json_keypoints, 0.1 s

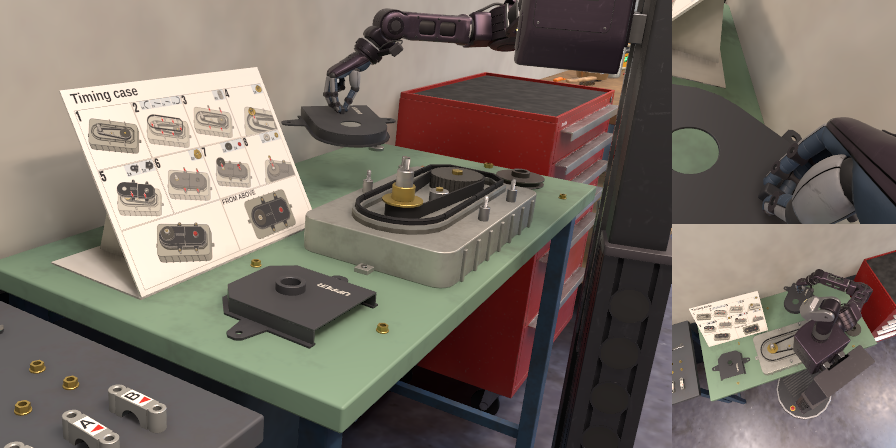R 480 -246 163, 0 5 -100, 87 50 3, 3, tips 13 30 104, 21 46 106, 5 46 105, -8 36 47, -18 35 43. Base. Camera 68 1286 455, 24 -91 -33, -96 -28 7
{"arm": {"points": [480.1, -252.5, 282.4, 470.0, -252.1, 162.2, 490.1, -240.5, 162.8], "thumb": [12.5, 30.1, 103.8], "index": [20.5, 45.5, 105.7], "middle": [5.3, 46.0, 105.0], "ring": [-8.2, 35.9, 47.2], "little": [-18.5, 35.4, 42.7]}, "base": [0.0, 0.0, 0.000]}

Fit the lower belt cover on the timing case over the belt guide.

{"arm": {"points": [467.3, -265.9, 304.9, 458.9, -260.3, 184.9, 477.7, -253.6, 185.5], "thumb": [20.4, 72.1, 73.8], "index": [13.8, 20.6, 91.2], "middle": [3.4, 25.1, 90.1], "ring": [-8.3, 36.3, 46.7], "little": [-18.0, 34.6, 43.3]}}
